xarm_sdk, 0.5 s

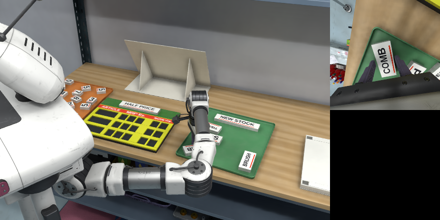R 759 24 907, 1 0 -100, 42 91 1, 54. Base. Camera -7 -773 1801, 51 67 -55, 79 -61 -1
arm.set_servo_cartesian([759.4, 24.5, 907.1, 179.7, 0.3, 155.5])
arm.set_gripper_position(420)
base.move(0.0, 0.0, 0.0)

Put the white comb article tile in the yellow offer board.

arm.set_servo_cartesian([759.5, 24.4, 909.0, 179.7, 0.3, 155.5])
arm.set_gripper_position(273)
base.move(-0.1, 0.2, 0.0)
